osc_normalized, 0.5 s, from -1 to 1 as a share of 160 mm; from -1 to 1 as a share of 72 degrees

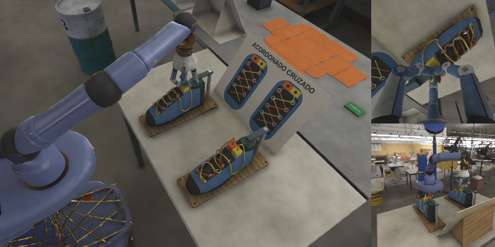R 643 9 177, 0 0 -100, -44 90 0, 0, tips 0 -8 133, 8 4 133, -6 4 133. Base. Camera 282 -612 856, 31 53 -79, 86 -51 0

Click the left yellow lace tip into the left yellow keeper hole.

[0.002, -0.001, -0.060, 0.000, 0.000, 0.000, 0.91, 0.000, 0.000, 0.000, 0.000, 0.000, 0.000, 0.000, 0.000, 0.000, 0.000, 0.000, 0.000]
